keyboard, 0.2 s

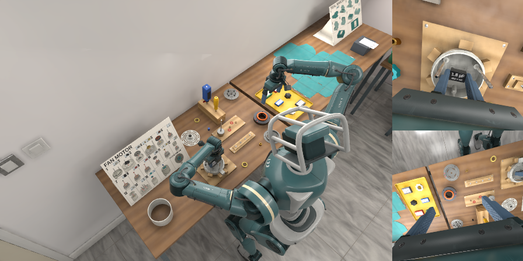R 348 1033 937, 0 100 0, -76 0 -66, 110. L 44 1322 705, 0 100 0, 75 0 66, 36. Base. Camera 2147, -3 82 58, 100 4 0

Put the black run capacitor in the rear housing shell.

L> d1 f2 x10
